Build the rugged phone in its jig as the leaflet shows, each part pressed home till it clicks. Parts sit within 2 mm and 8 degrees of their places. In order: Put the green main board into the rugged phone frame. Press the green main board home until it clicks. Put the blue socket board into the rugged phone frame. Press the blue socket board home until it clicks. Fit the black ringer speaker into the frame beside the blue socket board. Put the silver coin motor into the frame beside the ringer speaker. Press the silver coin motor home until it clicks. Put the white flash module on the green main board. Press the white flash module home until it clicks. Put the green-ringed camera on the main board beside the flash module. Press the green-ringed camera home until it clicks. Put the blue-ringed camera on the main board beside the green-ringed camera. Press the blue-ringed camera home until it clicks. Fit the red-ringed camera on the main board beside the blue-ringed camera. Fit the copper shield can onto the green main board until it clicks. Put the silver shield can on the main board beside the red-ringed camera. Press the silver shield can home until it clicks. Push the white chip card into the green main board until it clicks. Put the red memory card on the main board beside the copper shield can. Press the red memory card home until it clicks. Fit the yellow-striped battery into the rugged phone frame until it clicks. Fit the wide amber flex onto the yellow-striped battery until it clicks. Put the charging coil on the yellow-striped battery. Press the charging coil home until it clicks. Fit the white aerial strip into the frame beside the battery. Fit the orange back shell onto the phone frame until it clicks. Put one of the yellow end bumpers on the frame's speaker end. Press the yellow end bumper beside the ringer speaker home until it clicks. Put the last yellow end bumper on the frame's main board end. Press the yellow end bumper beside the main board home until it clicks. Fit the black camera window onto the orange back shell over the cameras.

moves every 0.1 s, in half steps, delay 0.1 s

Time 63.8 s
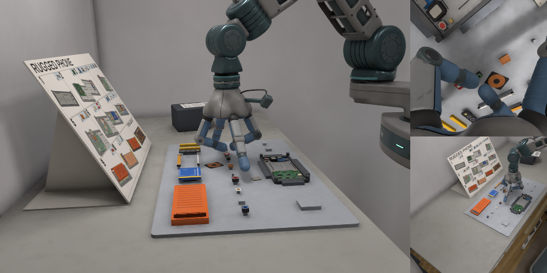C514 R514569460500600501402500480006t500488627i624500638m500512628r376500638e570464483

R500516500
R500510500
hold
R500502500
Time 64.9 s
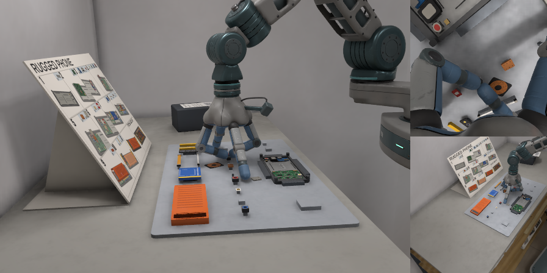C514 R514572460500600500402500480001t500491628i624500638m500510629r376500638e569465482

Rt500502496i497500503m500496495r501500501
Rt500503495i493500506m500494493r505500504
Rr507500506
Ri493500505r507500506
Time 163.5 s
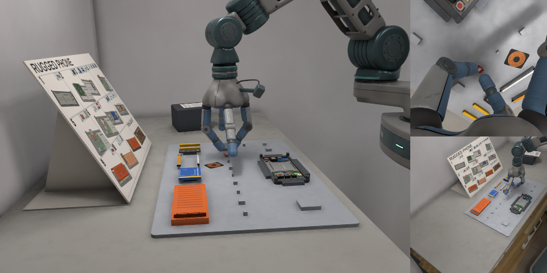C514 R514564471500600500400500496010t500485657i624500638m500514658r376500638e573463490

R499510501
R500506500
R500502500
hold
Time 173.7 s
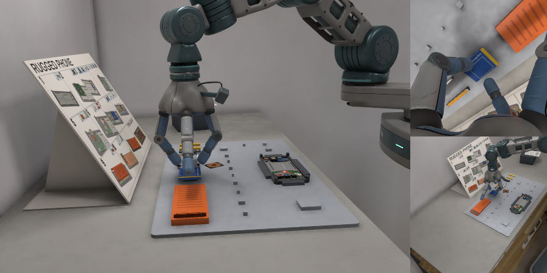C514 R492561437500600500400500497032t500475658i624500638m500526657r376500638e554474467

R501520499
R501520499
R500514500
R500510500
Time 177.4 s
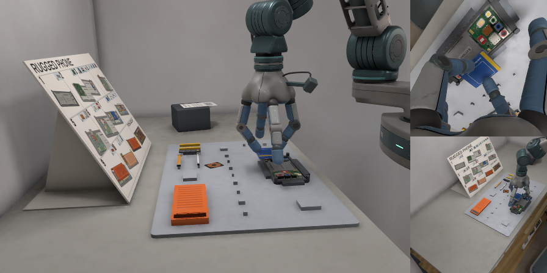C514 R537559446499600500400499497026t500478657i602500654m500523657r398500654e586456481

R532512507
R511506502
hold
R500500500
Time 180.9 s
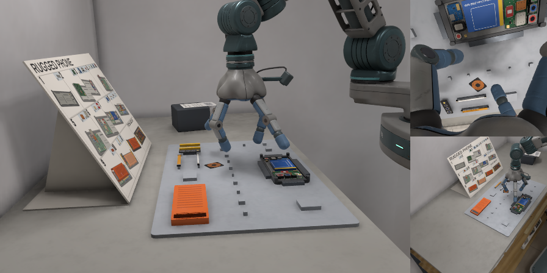C514 R519557453501600500423500436071t500455657i624500638m500545657r376500638e578459483

R405502526499426501500
R404506524499426501500
R405510523500428503500
R413512519500432503500
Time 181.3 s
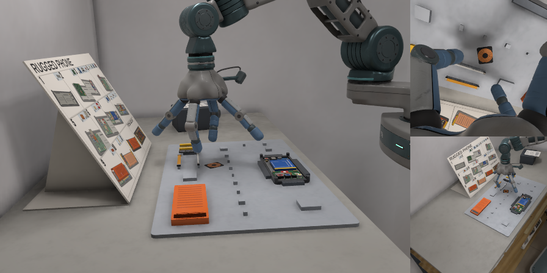C514 R498558459501600499468500405071t500455657i624500638m500545657r375500638e564467482

R436514515500448503500
R457514510501466501500
R479508506501482501500
R493504499
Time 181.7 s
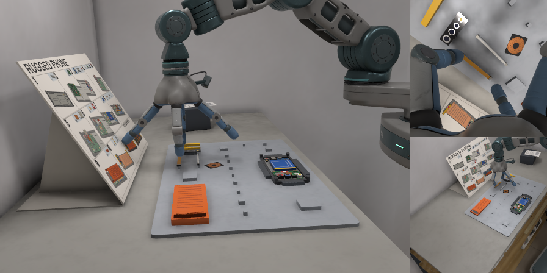C514 R486560462501600500502500400071t500455657i624500638m500545657r376500638e553475480

hold
hold
hold
Rr498500498
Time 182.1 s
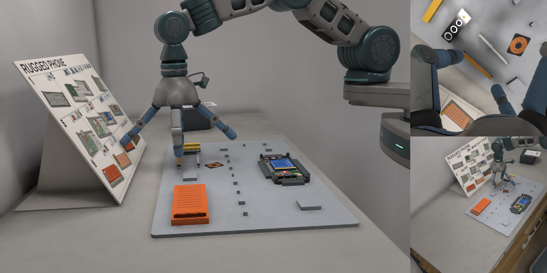C514 R485560462501600500503500400071t500455657i624500638m500545657r376500638e552476480

Rr505500504
Rr505500504
Rr505500504
Rr505500504
Rr505500504
Rr505500504
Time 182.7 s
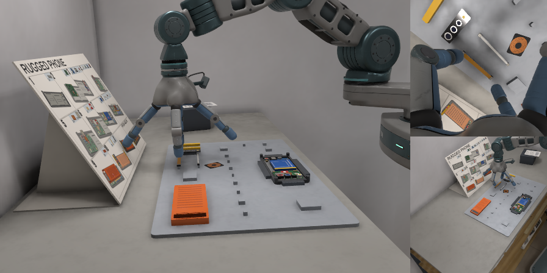C514 R485560462500600500503500400071t500455657i624500638m500545657r381500642e552476480

Rr505500504
Rr505500504
Rr505500504
Rr505500504
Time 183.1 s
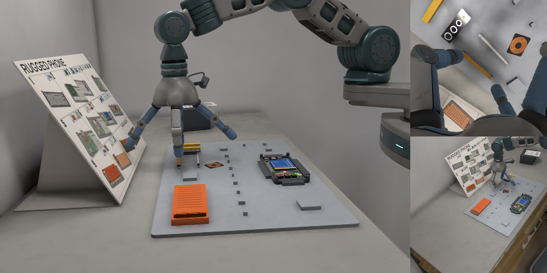C514 R485560462500600500503500400071t500455657i624500638m500545657r386500646e552476480

Rr503500502
Rr500500499
R500502500r498500499
Rr500500499
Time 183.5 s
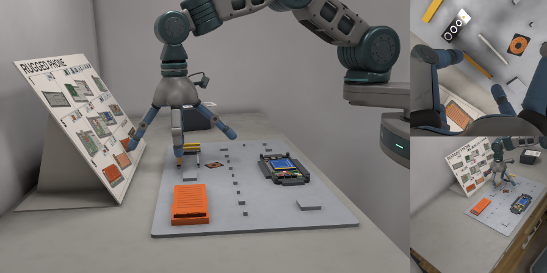C514 R485560462500600500503500400071t500455657i624500638m500545657r391500650e552476480

R500504500r503500502
R500504500499500501500r501500500
R500506500r503500502
R500504500
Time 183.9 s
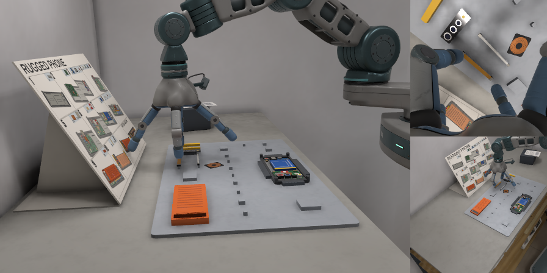C514 R485561462500600500503500400071t500455657i624500638m500545657r392500650e552476480

R499506499500498500500r503500502
R499506499
hold
hold
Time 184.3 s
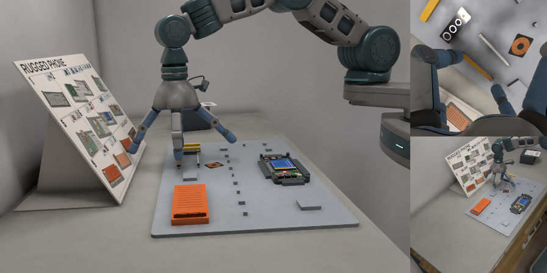C514 R485562461500600500504500400071t500455657i624500638m500545657r394500651e552477480

hold
Rr503500502
Rr500500499
Rr499500499
Rr499500499
Rr502500501
hold
Rr503500501
Rr502500501
Rr502500501
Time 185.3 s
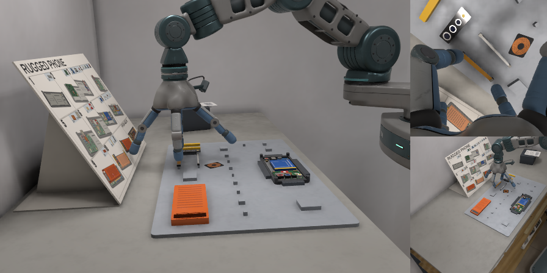C514 R485563461500600500504500400071t500455657i624500638m500545657r397500653e552477480

Rr503500501
hold
Rr502500501
Rr502500501
R500504500r502500501
R500506500
R500508500
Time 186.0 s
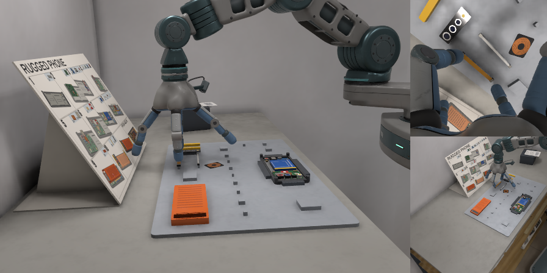C514 R485563461500600500504500400071t500455657i624500638m500545657r401500654e552477480

R500508500
R500510500
R500508500
R500506500
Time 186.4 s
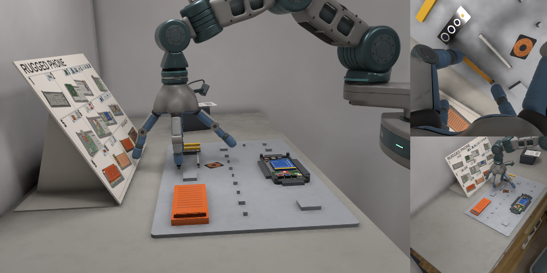C514 R485565461500600500504500400071t500455657i624500638m500545657r402500655e552477480

R500504500
hold
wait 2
Rt500502500m500499500
hold
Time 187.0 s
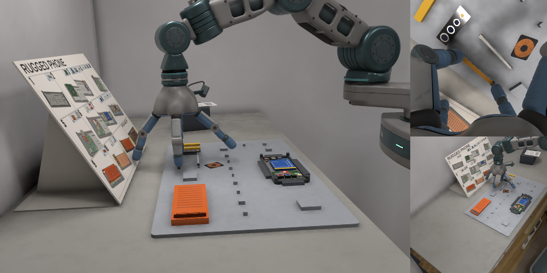C514 R485566461500600500504500400071t500455657i624500638m500545657r402500655e551478480

Rt500502500
Rt500502500m500499500
Rt500502500
hold
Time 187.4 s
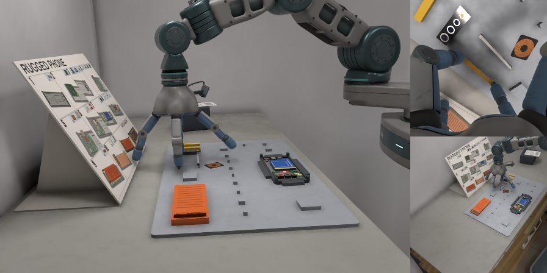C514 R485566461500600500504500400068t500457657i624500638m500544657r402500655e551478480

Rm500499500
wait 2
Rm500499500
Rt500502500
hold
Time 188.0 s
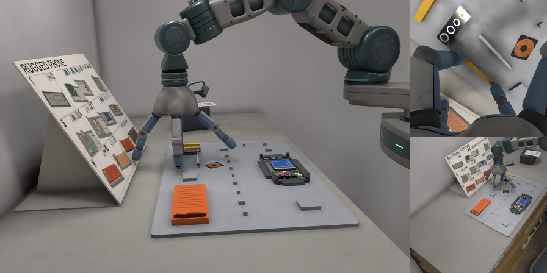C514 R485566461500600500504500400066t500459657i624500638m500543657r402500655e551478480

Rm500499500
hold
Rt500501500
hold
Rt500501501
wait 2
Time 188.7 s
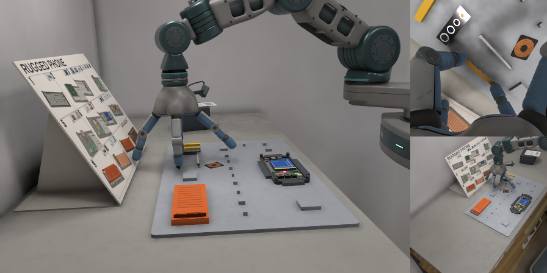C514 R485566461500600500504500400063t500461658i624500638m500543657r402500655e551478480

Rt500501500
Rt500500499
Rt500499499
hold
R501498501
R501494501
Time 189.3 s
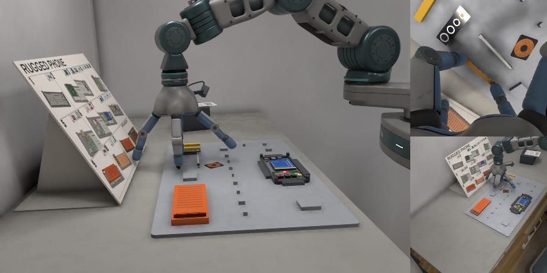C514 R485566461500600500504500400063t500461657i624500638m500543657r402500655e551478480

R500492500
R500494500t500501500m500499500
hold
hold
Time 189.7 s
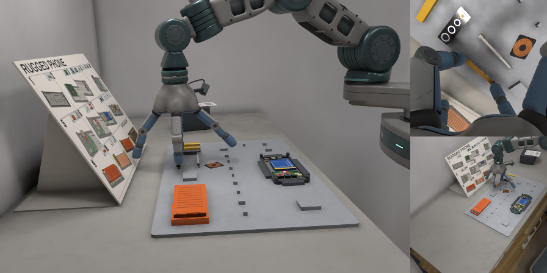C514 R485564462500600500504500400062t500461657i624500638m500542657r402500655e552477480

R501496499499500507500t500490500m500507500r476500485
R503494497501502514500t500490500m500507500
R506490500501502517500r478500485
R504492498500500516500
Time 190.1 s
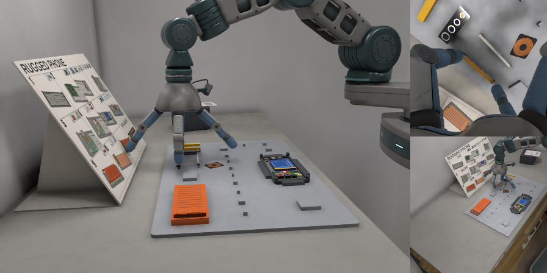C514 R486564461493600500503500400076t500453657i624500638m500547657r382500643e554475480

R503494500498500511500
R500496500499500507500
hold
R500500500
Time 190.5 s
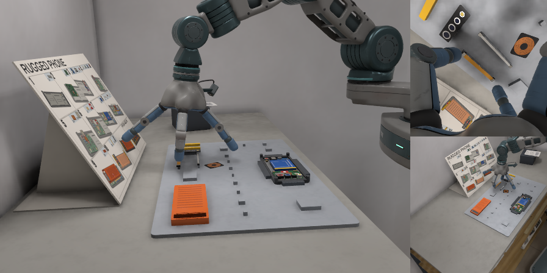C514 R486562461486599499503500400078t500451657i624500638m500549657r376500638e559472482

hold
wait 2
R500504500t500502500i500500501m500497500
R500508500501502501500t500505499i497500503m500492499r504500503
R500512500t500501500i500500501m500498500r501500500
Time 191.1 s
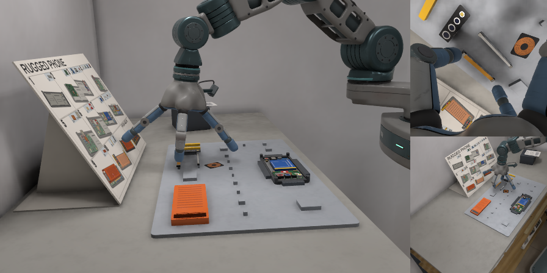C514 R486563461486599499503500400076t500452657i624500638m500547657r376500638e559472481

R500514500t500505499i498500502m500493499r502500502
R500510500t500499501i501500499m500503501r498500498
R501506501i501500499
Rm500504501
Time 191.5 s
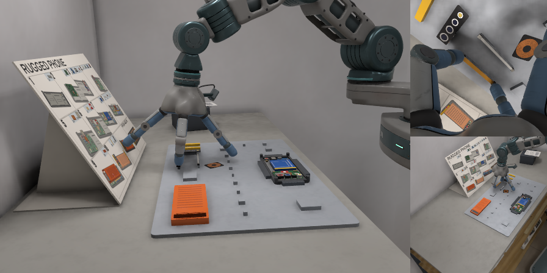C514 R486565461485599500502500400070t500455657i623500639m500544657r377500639e559473481

R500502500
hold
hold
hold
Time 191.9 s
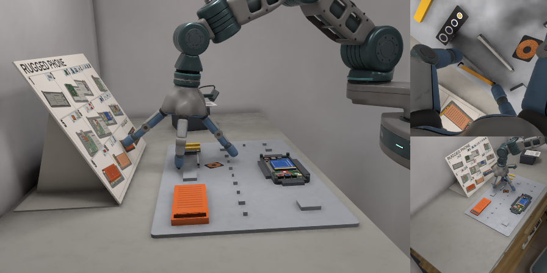C514 R486566461485599500502500400074t500454658i624500638m500546658r376500638e559473481

Rt500505500m500495500
hold
Rt500506500m500494500
Rt500502499m500497499
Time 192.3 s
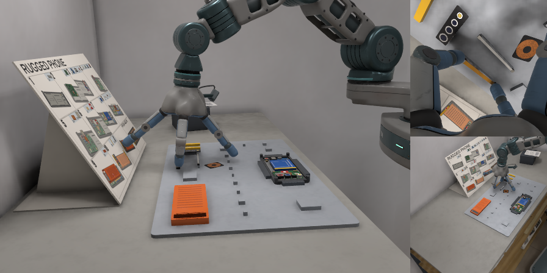C514 R486566461485599500502500400065t500458658i624500638m500542658r376500638e559473481

Rt500504499i497500503m500494499r503500502
Rt500502499i499500500m500497499r501500500
Rt500503500i497500502m500496499r503500503
Rt500500501i502500498m500501501r498500498
